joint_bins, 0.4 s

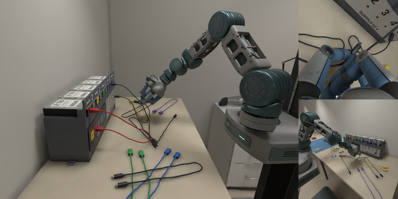R joints -53 119 38 100 -34 11 51, 530 -254 102, 67 -14 -73, -21 -98 0, 0, tips 0 -6 155, -23 0 95, 0 13 155, 16 0 125. Torso joints 580. Base. Camera 574 665 434, -9 -94 -33, -100 8 3

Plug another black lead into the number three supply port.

154 92 148 92 119 143 131 0 128 128 128 128 128 128 128 128 128 128 128 128 128 128 128 128
